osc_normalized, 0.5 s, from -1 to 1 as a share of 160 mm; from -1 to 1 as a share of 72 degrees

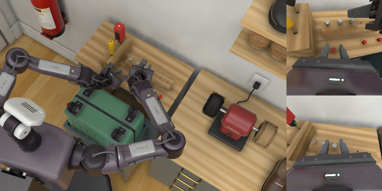R 646 -266 955, 82 -1 -58, -1 -100 0, 34. L 590 -162 901, 68 -40 -62, -51 -86 0, 34. Base. Camera -173 -445 2448, 40 9 -91, 28 -96 3

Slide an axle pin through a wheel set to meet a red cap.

[0.002, 0.008, -0.109, -0.003, -0.005, 0.000, 0.38, 0.007, -0.002, -0.124, 0.001, 0.001, 0.007, 0.39, 0.000, 0.000, 0.000]
